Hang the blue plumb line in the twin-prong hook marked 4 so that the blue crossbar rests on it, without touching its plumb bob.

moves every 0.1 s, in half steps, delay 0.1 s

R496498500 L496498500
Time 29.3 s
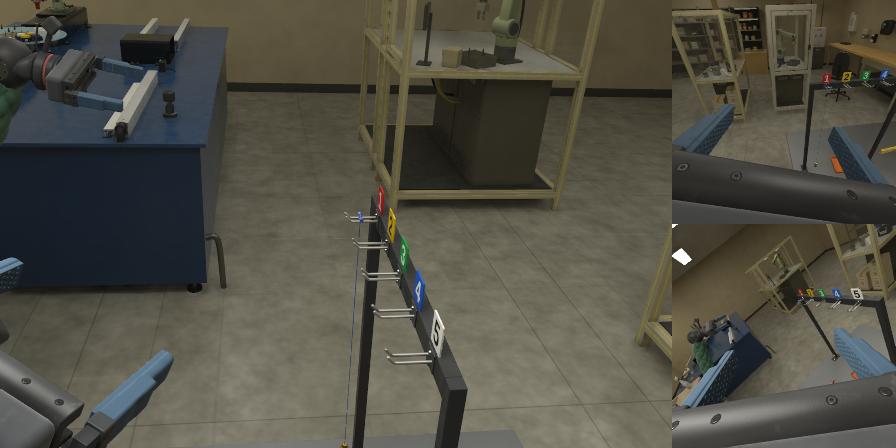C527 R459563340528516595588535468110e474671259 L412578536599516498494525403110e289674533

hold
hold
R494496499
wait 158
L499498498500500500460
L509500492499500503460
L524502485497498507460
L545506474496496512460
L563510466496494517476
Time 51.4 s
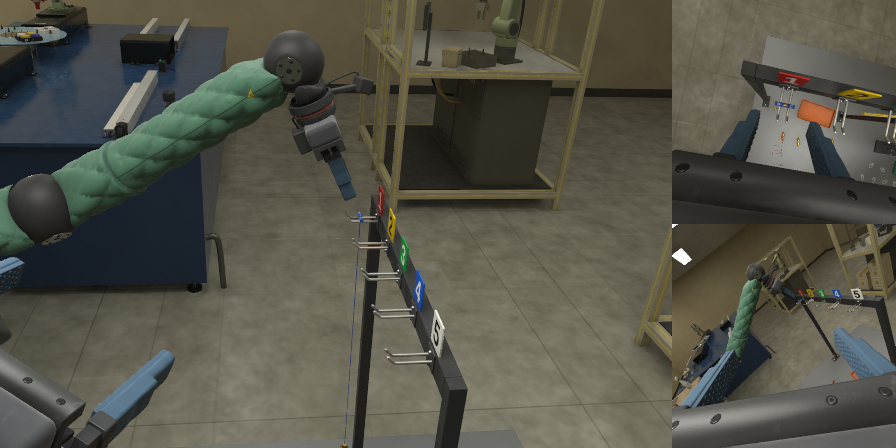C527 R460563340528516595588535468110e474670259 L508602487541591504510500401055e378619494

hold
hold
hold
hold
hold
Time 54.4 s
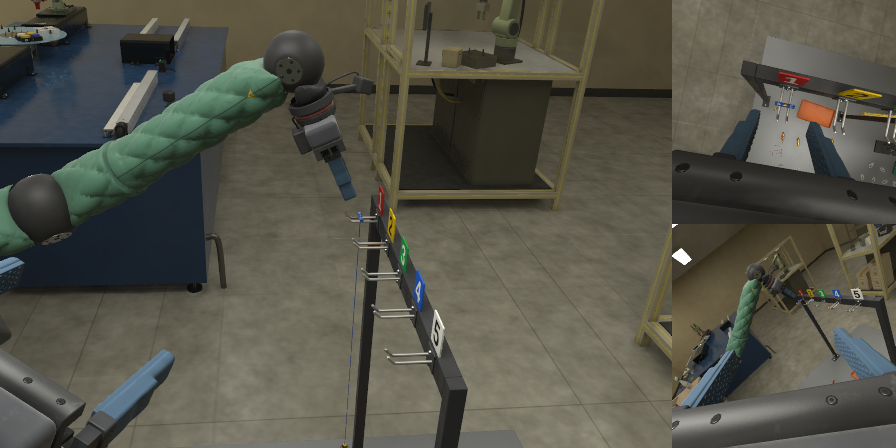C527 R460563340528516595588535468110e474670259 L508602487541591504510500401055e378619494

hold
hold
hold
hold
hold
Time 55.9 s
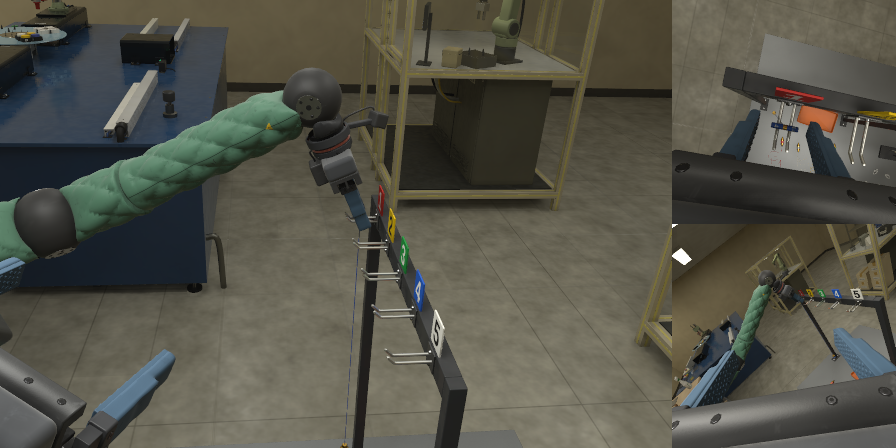C527 R460563340528516595588535468110e474670259 L515615487540592504510500401055e380624492

hold
hold
L496496500499500498460
L496496500499500498460
L496496500500500500460
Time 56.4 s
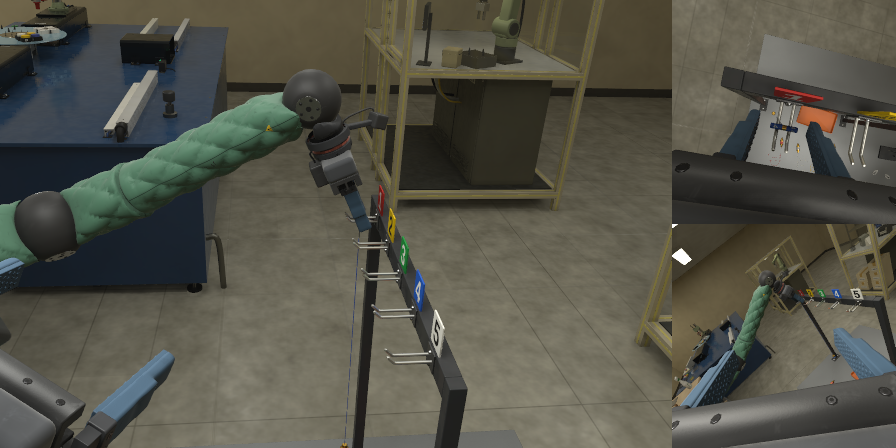C527 R460563340528516595588535468110e474670259 L515615487540591503510499401055e381625492

L496496498500500500460
L496496498500500500470
hold
hold
L496490500
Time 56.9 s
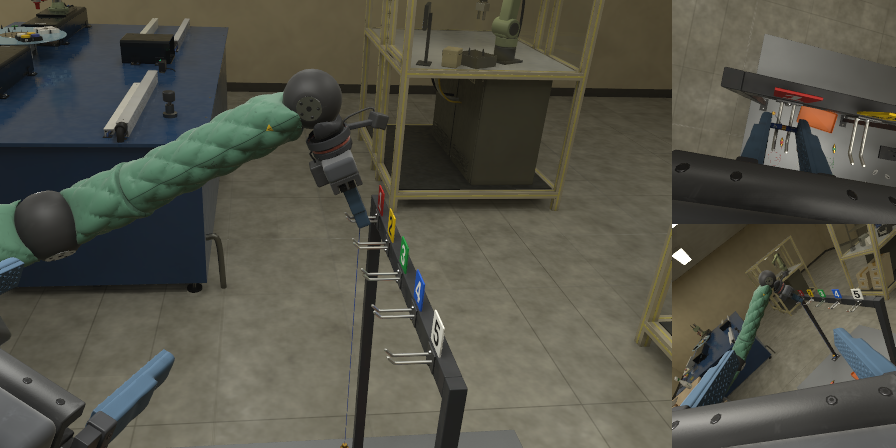C527 R460563340528516595588535468110e474670259 L515615487540592504510499401029e381625492

L496484500
L494476499
L494472499
L494472499
L494476499
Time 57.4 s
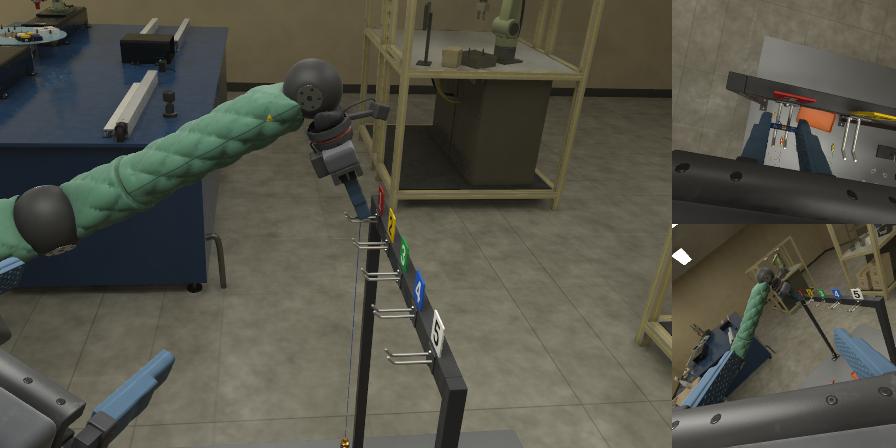C527 R460563340528516595588535468110e474670259 L515611487540592503510499401029e381622491

L496484500
hold
hold
hold
hold
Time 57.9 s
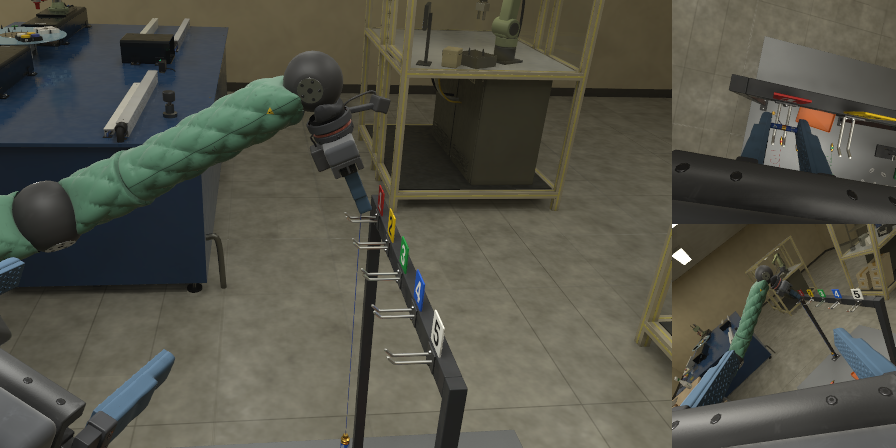C527 R460563340528516595588535468110e474670259 L515609487540592503510499401029e382620491

hold
L493496497
hold
hold
hold
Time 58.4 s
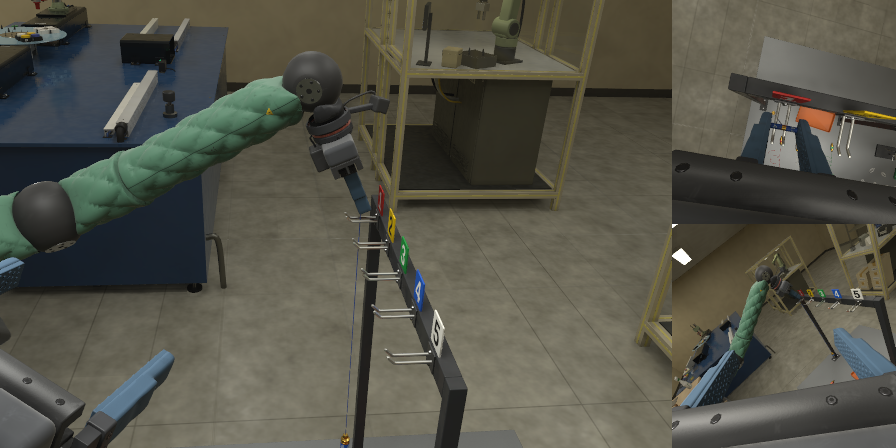C527 R460563340528516595588535468110e474670259 L515609487540591504510499401029e381620491

L483496499
L472496496502500499500
L466496498
L465494496
L463494497498500501500
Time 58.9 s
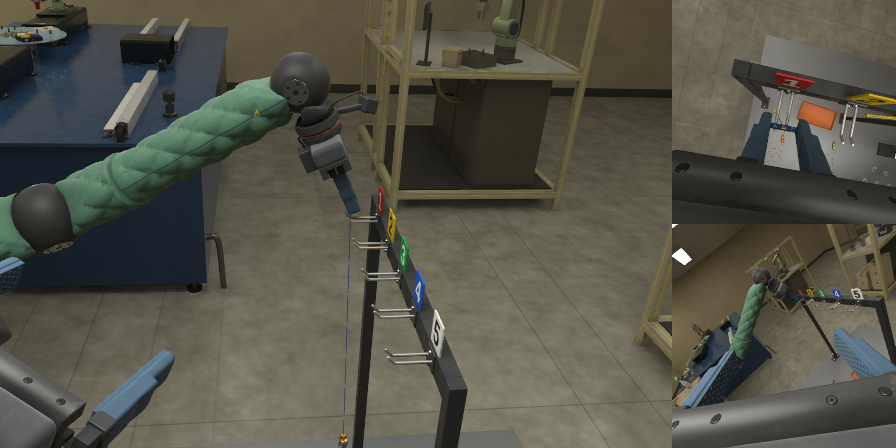C527 R460563340528516595588535468110e474670259 L510609486541591504510500401029e379623494

L465496493
L470498481499500503500e504514495
L474496469e510514489
L476496458e510508489
L478496453e505496497
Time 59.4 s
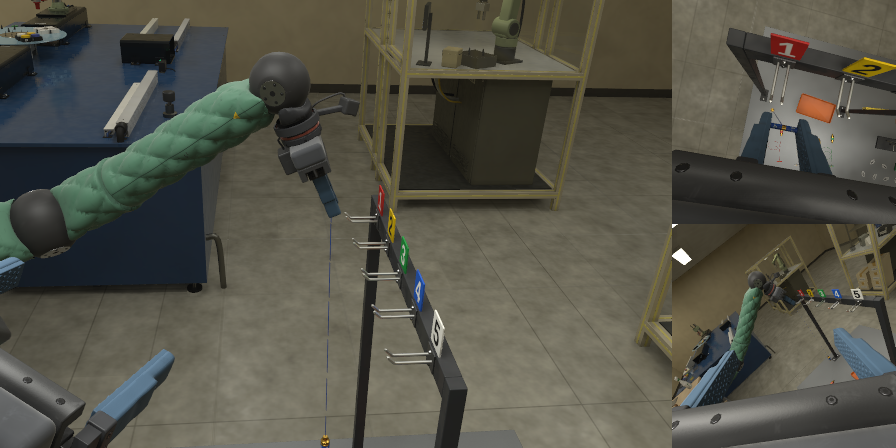C527 R460563340528516595588535468110e474670259 L502609481540592504510500401029e376627498

L480496444e502480499
L481494439e503470498
L486494431498500501500e510472489
L492496425e523480476
L502496419
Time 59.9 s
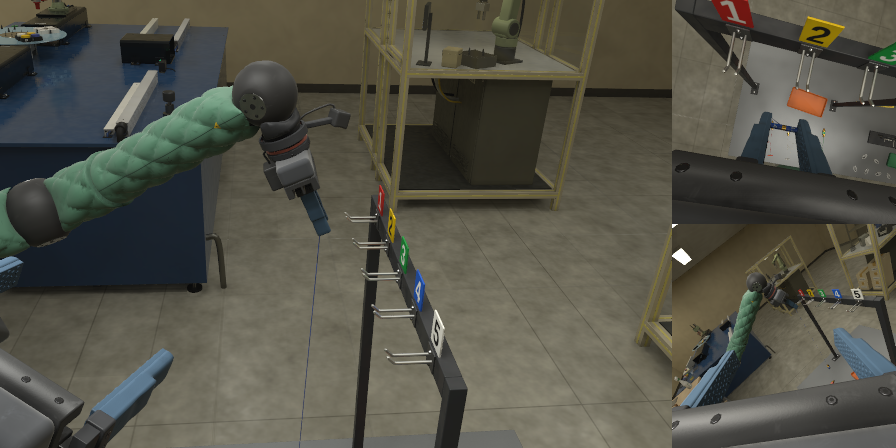C527 R459563340528516595588535468110e474670259 L499609465539592504511500401029e374623499

L509496415e532476464
L512496413e531464462
L513496419e533474458
L518496423e544488445
L520492429
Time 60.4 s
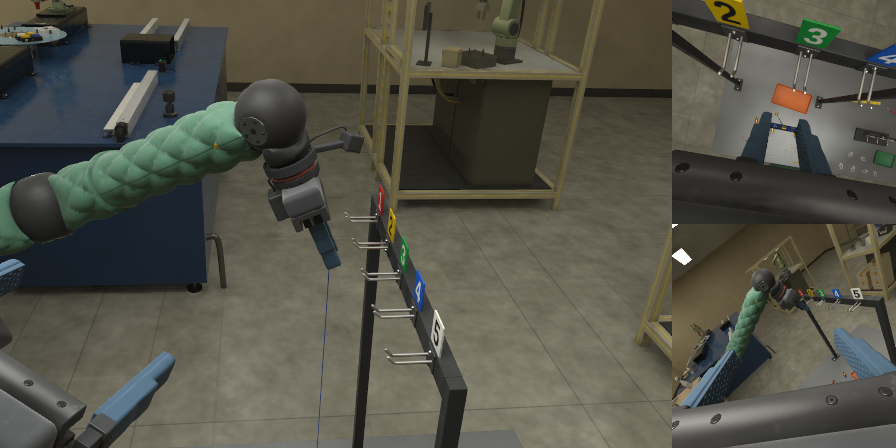C527 R460563340528516595588535468110e474670259 L503609441539592504511500401029e380617492

L520500434
L520494438
L516496446e528480454
L512496455e518466465
L509494461e518474465
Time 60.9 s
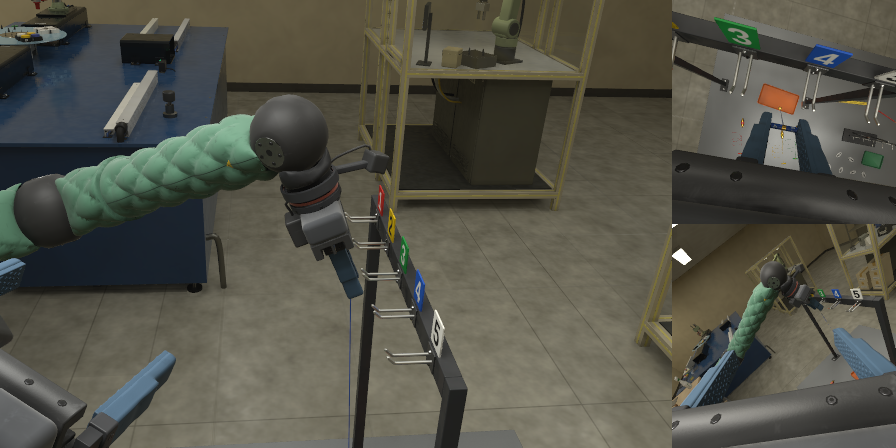C527 R460563340528516595588535468110e474670259 L509609424538592504511500401029e388612481

L506494468
L501498483
hold
hold
hold
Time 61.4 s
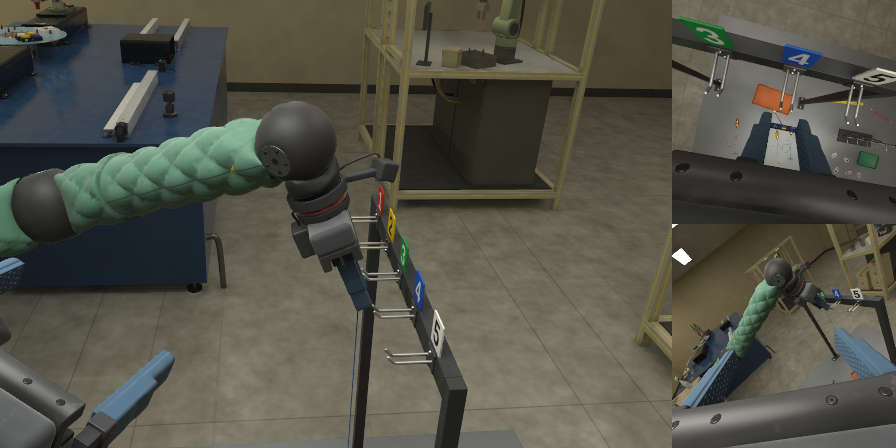C527 R460563340528516595588535468110e474670258 L511609419539592504511500401029e390608477

hold
hold
hold
hold
hold
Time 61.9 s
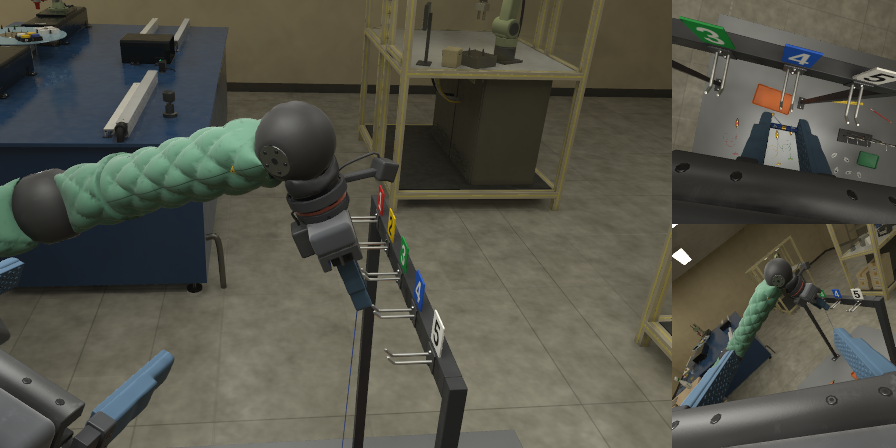C527 R460563340528516595588535468110e474670258 L511609419539592504511500401029e390609477

hold
hold
hold
L504496500502502499500
L514496501
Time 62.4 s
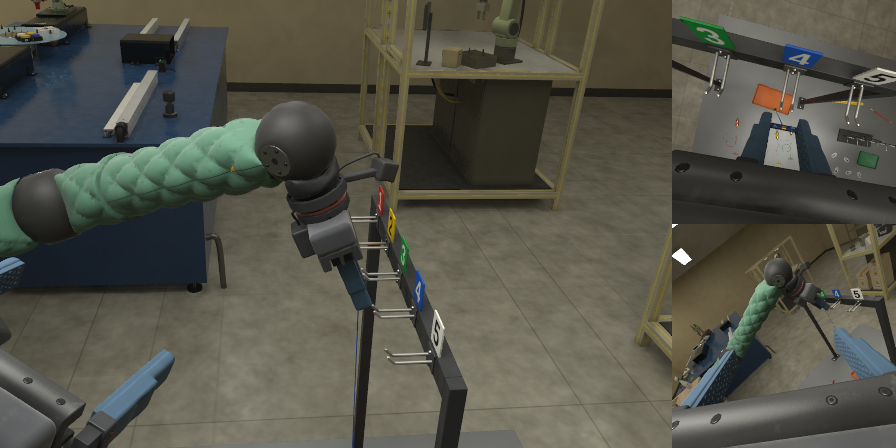C527 R460563340528516595588535468110e474670258 L512609419539592504510500401029e390609477

L516494499
L513494499501500497500
L509496499
L504496502
L502496503
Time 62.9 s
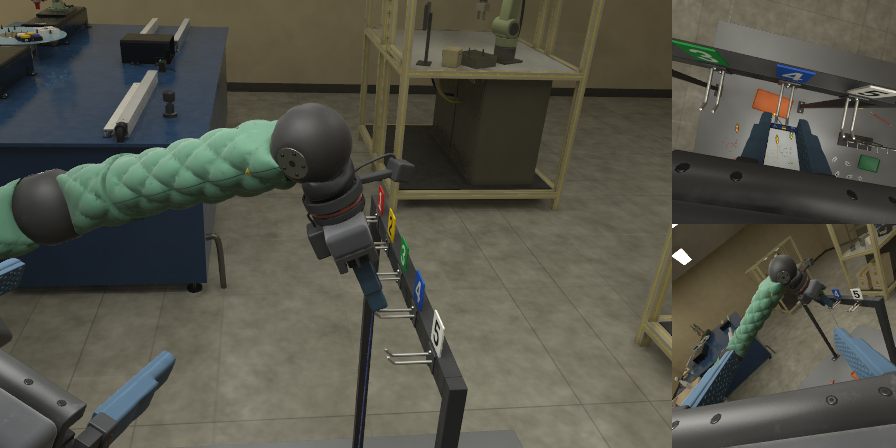C527 R460563340528516595588535468110e474670258 L516609419540592504510501400029e392607474

L504498502
L507504500
L512508500
L516512499
L516516499
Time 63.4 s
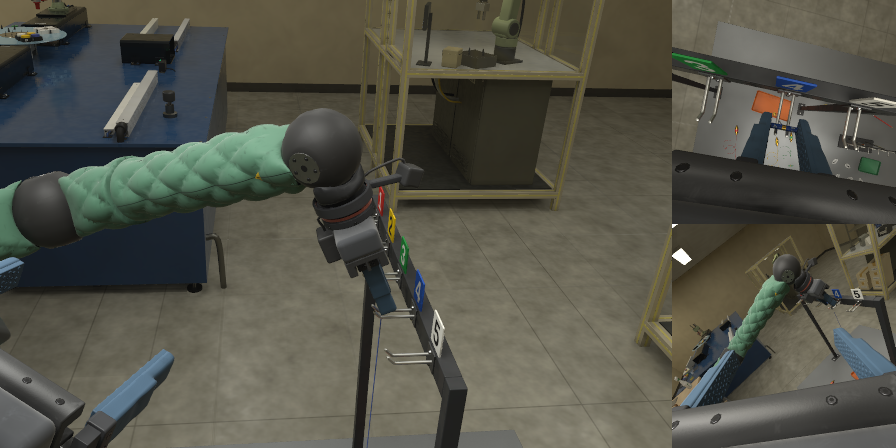C527 R460563340528516595588535468110e474670258 L520611420540592504510500400029e393607472

L508516502501500497500
L499514503
L494508501
L493504500
L494500499
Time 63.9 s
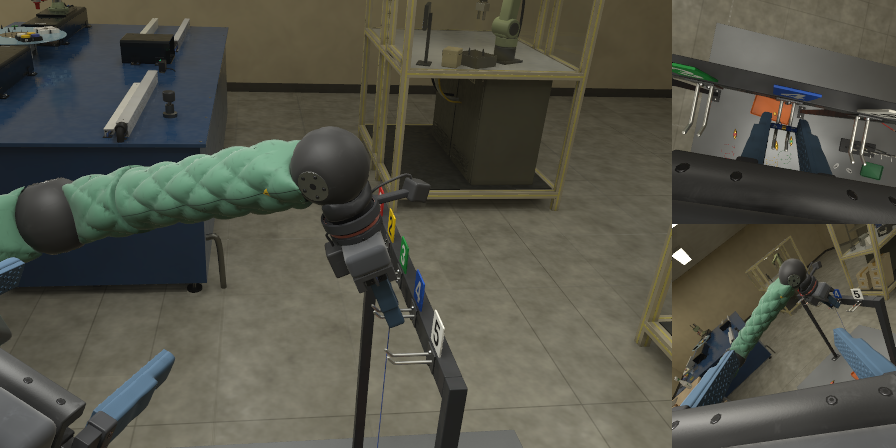C527 R460563340528516595588535468110e474670258 L522615420541591505510501400029e393610471

hold
L497500499498500501500
hold
hold
hold
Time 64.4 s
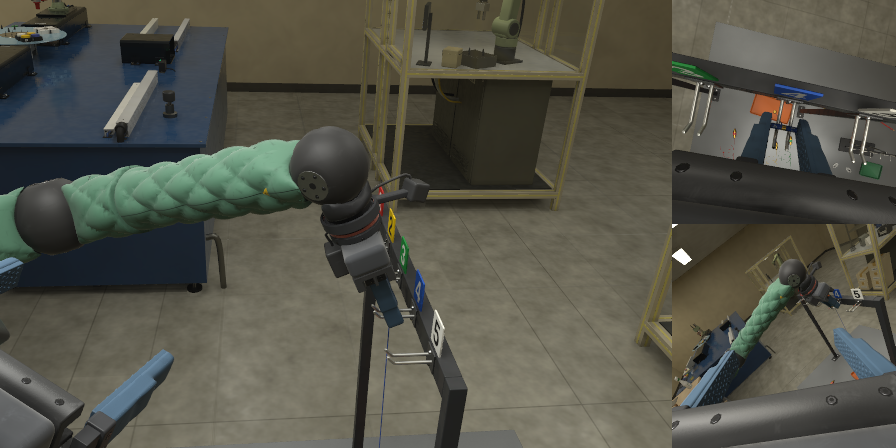C527 R460563340528516595588535468110e474670258 L522615420540591504510500400029e393610471

hold
hold
hold
hold
hold
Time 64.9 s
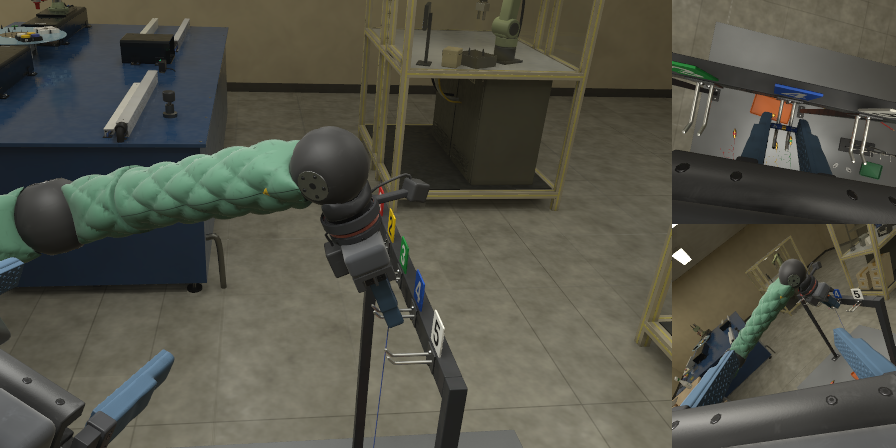C527 R460563340528516595588535468110e474670259 L522615420540591504510500400029e393610471

hold
L497500499500500500526
hold
hold
hold
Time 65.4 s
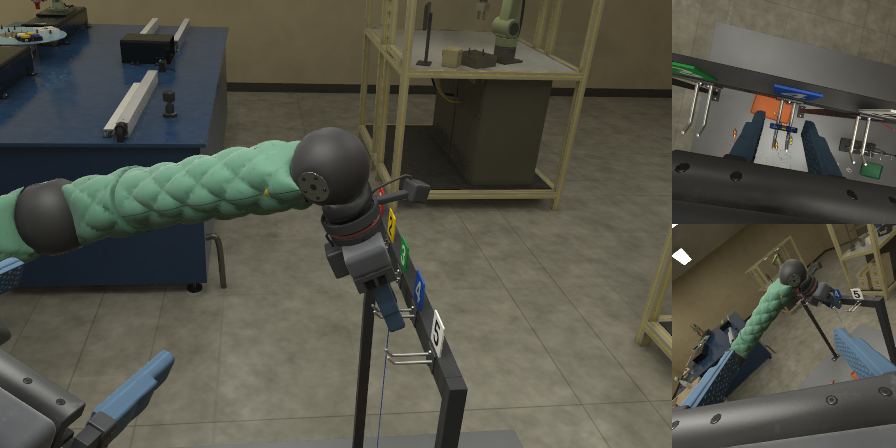C527 R460563340528516595588535468110e474670258 L522616420540591504510500400043e393610471

hold
hold
R493496500 L492490498
L486478497
L477458498
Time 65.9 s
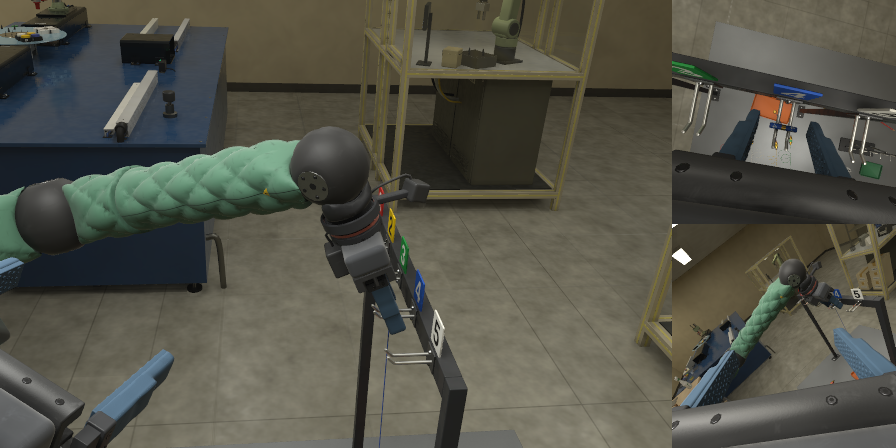C527 R459563340528516595588535468110e474670258 L522615420540591504510500400055e393610471

L466434498
L455420495500500500540
L449418494500500500540
L455428495500500500540e492454495
L466448498500500500534e491454496
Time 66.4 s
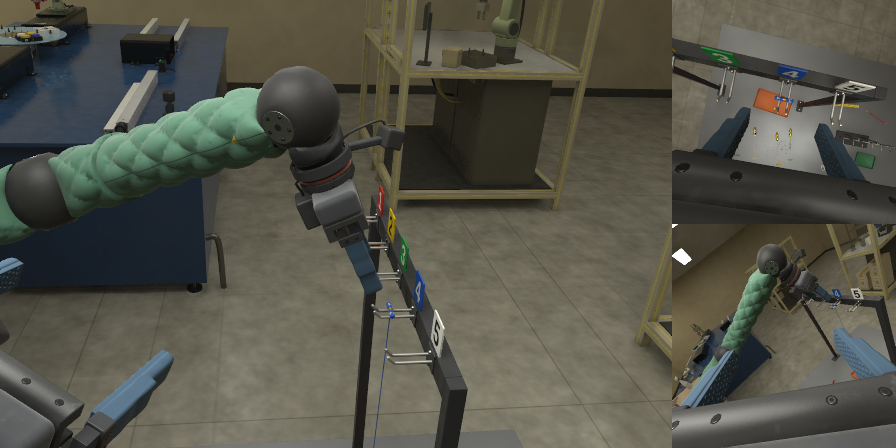C527 R459563340528516595588535468110e474670258 L512597419541591504510500400086e390601474

L477470498e497472492
Le504490488
L496496500
hold
hold
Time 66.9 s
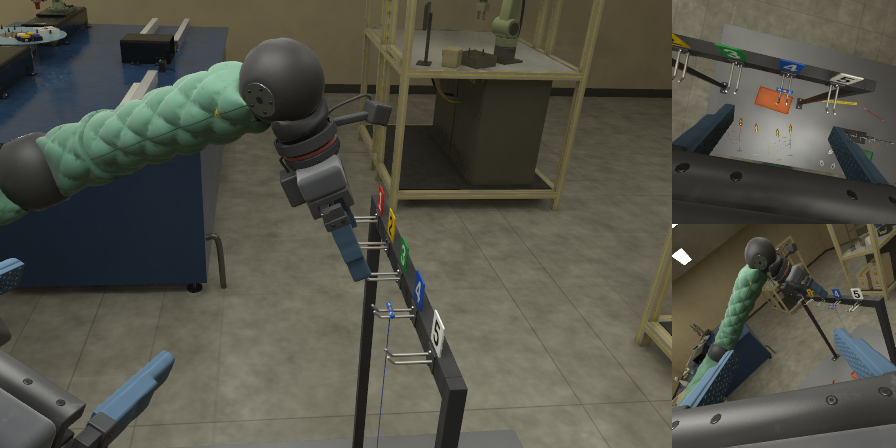C527 R460563340528516595588535468110e474670258 L508592418540591504510501400110e387594476

hold
hold
hold
hold
hold
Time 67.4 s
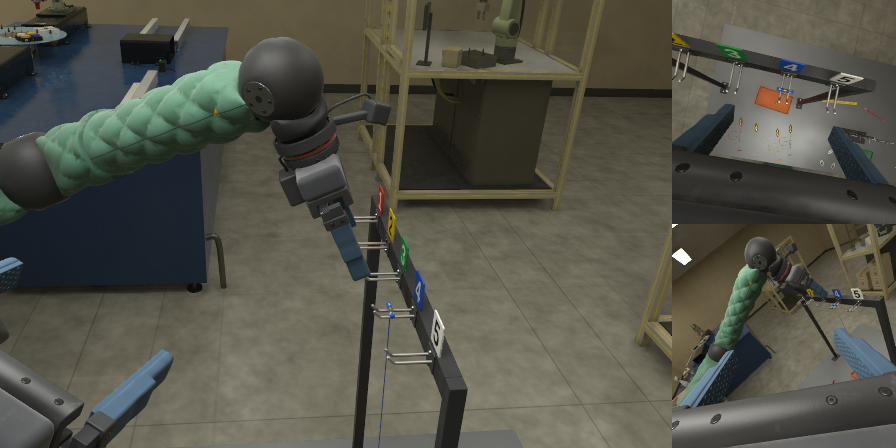C527 R459563340528516595588535468110e474670258 L508592418540591504510500400110e387594476

hold
hold
hold
hold
hold
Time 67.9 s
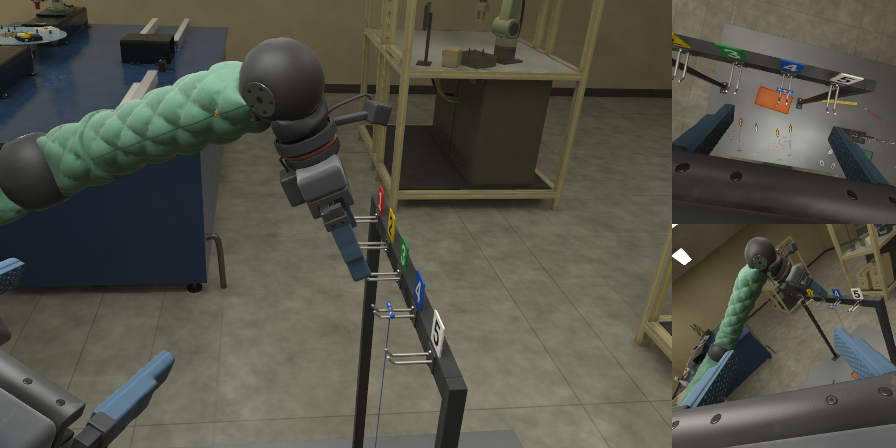C527 R460563340528516595588535468110e474670258 L508592418540591504510500400110e387594476

hold
hold
hold
hold
hold
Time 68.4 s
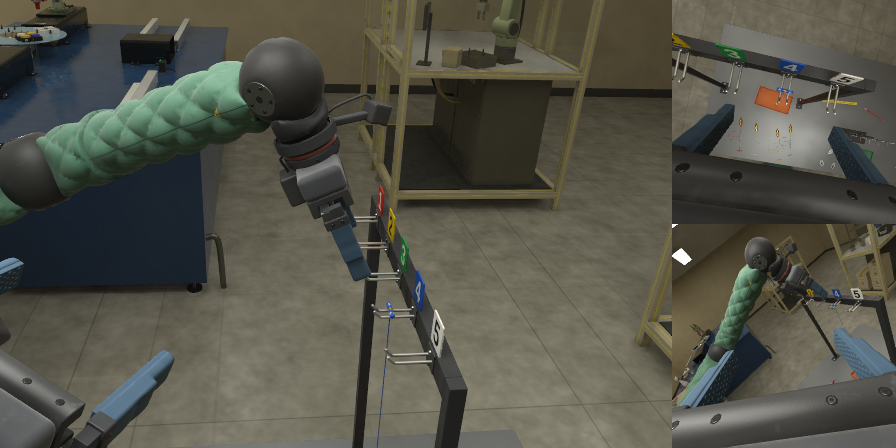C527 R460563340528516595588535468110e474670258 L508592418540591504510500400110e387594476

hold
hold
hold
hold
hold
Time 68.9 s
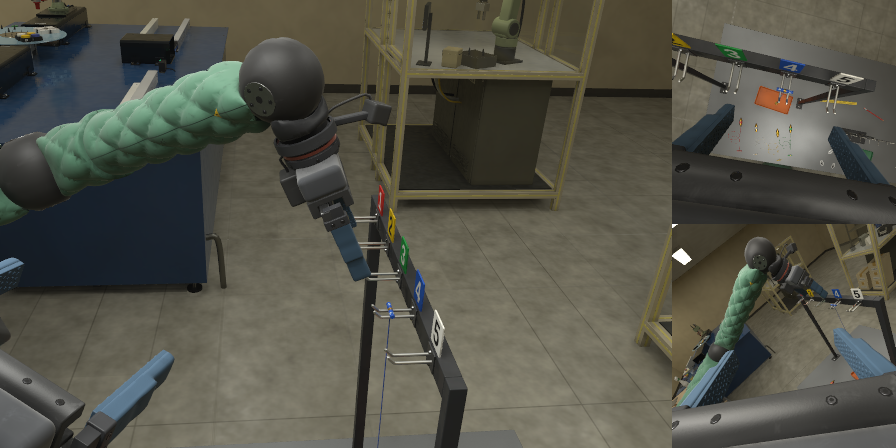C527 R460563340528516595588535468110e474670258 L508592418540591504510500400110e387594476

hold
hold
hold
hold
hold
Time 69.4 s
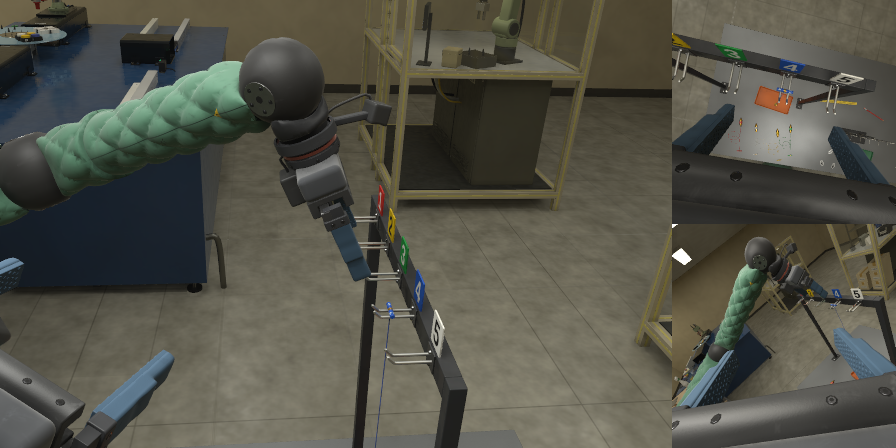C527 R460563340528516595588535468110e474670258 L508592418540591504510500400110e387594476

hold
hold
hold
hold
hold
